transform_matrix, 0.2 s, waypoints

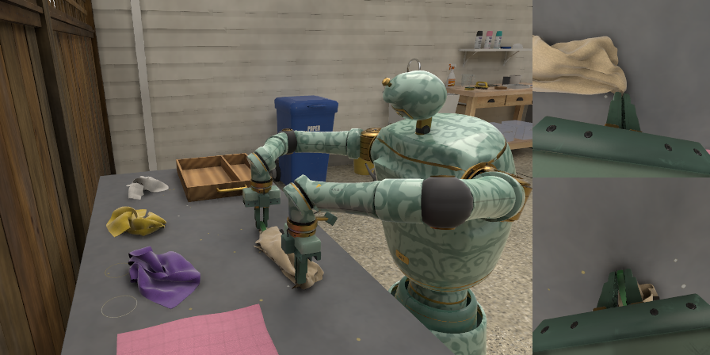R 545 -219 20, 0 0 -100, -100 10 0, 13. L 559 117 41, 0 0 -100, 1 100 0, 2. Base. Camera 886 816 563, -31 -89 -33, -94 33 0
right matrix: -0.095 -0.995 0.003 0.545 -0.995 0.095 0.002 -0.219 -0.003 -0.003 -1.000 0.020; gripper: 0.013
left matrix: -1.000 0.011 0.001 0.559 0.011 1.000 0.004 0.117 -0.001 0.004 -1.000 0.041; gripper: 0.002
base: 0.000 0.000 0.000

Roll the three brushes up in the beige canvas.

right matrix: -0.096 -0.995 0.005 0.544 -0.995 0.096 0.002 -0.225 -0.002 -0.005 -1.000 0.019; gripper: 0.008
left matrix: -1.000 0.011 0.003 0.559 0.011 1.000 0.005 0.117 -0.002 0.005 -1.000 0.041; gripper: 0.003
